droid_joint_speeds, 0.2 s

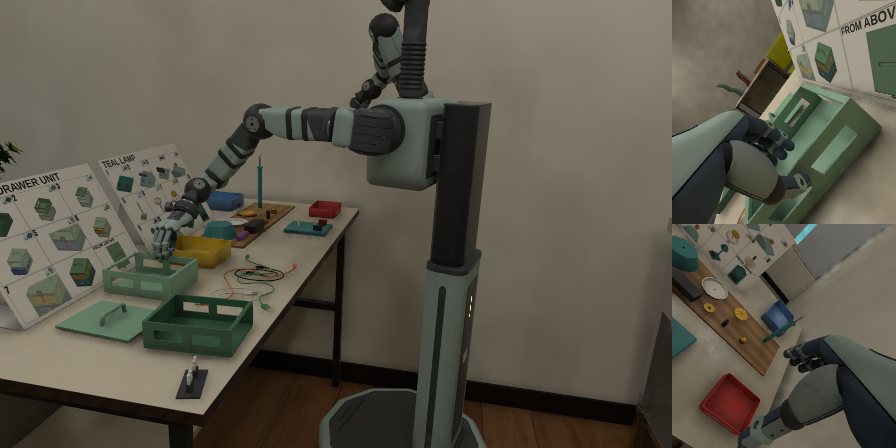R joints 156 -14 -56 133 -58 -6 -30, 409 -311 1098, 1 -1 -100, 98 18 1, 81, tips 13 -10 103, 18 89 104, 3 90 105, -11 90 102. L joints 97 4 5 61 67 -21 61, 523 438 863, -5 29 -95, 15 -94 -30, 28, tips 13 -19 104, 18 -60 105, 4 -59 105, -10 -60 102. Torso joints 759. Base. Camera -432 1378 1323, 43 -86 -27, -89 -46 4

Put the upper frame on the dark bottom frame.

[0.00, 0.00, 0.00, 0.00, 0.00, 0.00, 0.00, 0.00, 0.000, 0.000, 0.000, 0.000, 0.000, 0.000, 0.000, 0.000, 0.000, 0.000, 0.000, 0.000, -0.14, -0.02, -0.02, -0.14, -0.03, -0.02, 0.01, 0.66, 0.000, 0.000, 0.000, 0.000, 0.000, 0.000, 0.000, 0.000, 0.000, 0.000, 0.000, 0.000, 0.000, 0.000, 0.000, 0.00]
